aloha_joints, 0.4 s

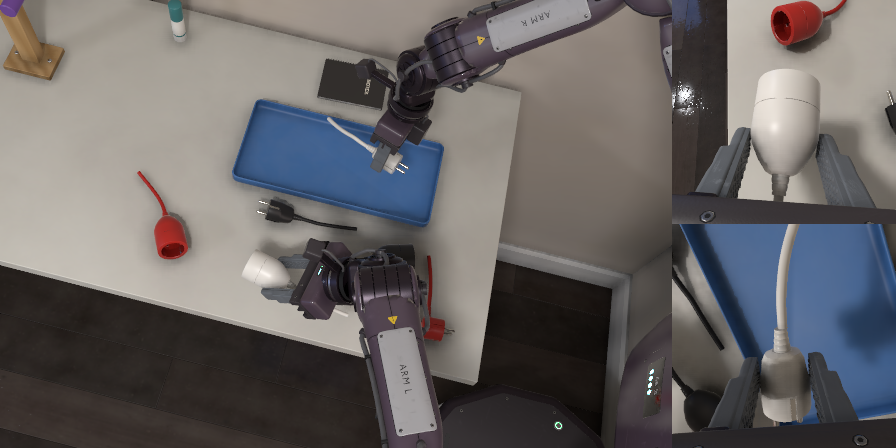R joints -47 134 0 95 -19 28 -28, 488 -410 897, 11 19 -97, -30 -93 -22, 36. L joints 75 -9 -102 63 -45 -50 134, 604 -156 886, 74 -8 -67, -18 -98 -8, 49. Torso joints 753. Camera 516 218 1964, 2 -41 -91, -97 -23 8
[1.305, -0.149, -1.786, 1.099, -0.786, -0.881, 2.333, 0.45, -0.822, 2.339, 0.006, 1.662, -0.333, 0.485, -0.480, 0.33, 0.753]

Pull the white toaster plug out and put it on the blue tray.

[1.251, -0.159, -1.748, 0.904, -0.657, -0.647, 2.327, 0.36, -1.072, 2.364, 0.122, 1.542, -0.353, 0.439, -0.499, 0.23, 0.753]
